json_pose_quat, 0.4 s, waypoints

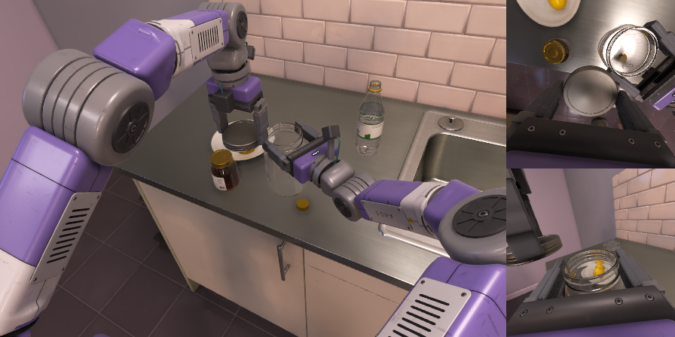R 626 14 1097, 58 81 2, 81 -58 0, 82. L 569 84 1146, 0 0 -100, -17 -99 0, 89. Camera 59 -196 1594, 64 34 -69, 36 -93 -12
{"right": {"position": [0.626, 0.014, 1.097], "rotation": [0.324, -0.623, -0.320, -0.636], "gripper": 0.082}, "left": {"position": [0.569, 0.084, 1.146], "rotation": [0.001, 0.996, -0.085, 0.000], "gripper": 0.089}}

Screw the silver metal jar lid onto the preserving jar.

{"right": {"position": [0.610, 0.075, 1.075], "rotation": [0.344, -0.612, -0.340, -0.626], "gripper": 0.072}, "left": {"gripper": 0.079}}
